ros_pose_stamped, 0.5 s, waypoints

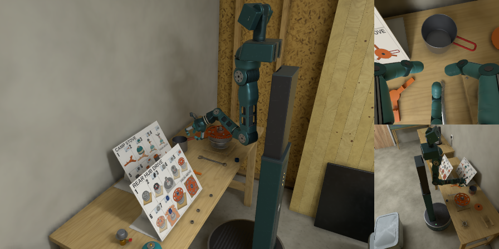R 441 -67 161, 55 -10 -83, -57 -77 -28, 38, tips 0 -34 140, 21 12 137, -21 12 137. Base. Camera -340 1358 996, 45 -79 -42, -87 -49 -2
pose: {position: {x: 0.4405, y: -0.0674, z: 0.1607}, orientation: {x: -0.895, y: 0.335, z: -0.289, w: 0.050}}
gripper: {position: 0.0380}
thumb: {thumb_x: 0.0000, thumb_y: -0.0336, thumb_z: 0.1402}
index: {index_x: 0.0211, index_y: 0.0122, index_z: 0.1368}
middle: {middle_x: -0.0208, middle_y: 0.0120, middle_z: 0.1367}
base: {forward: 0.0000, left: 0.0000, turn_left: 0.000}

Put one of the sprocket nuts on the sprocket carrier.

pose: {position: {x: 0.4614, y: 0.0311, z: 0.1257}, orientation: {x: -0.938, y: 0.218, z: -0.255, w: 0.086}}
gripper: {position: 0.0237}
thumb: {thumb_x: 0.0000, thumb_y: -0.0260, thumb_z: 0.1355}
index: {index_x: 0.0128, index_y: 0.0074, index_z: 0.1326}
middle: {middle_x: -0.0136, middle_y: 0.0073, middle_z: 0.1326}
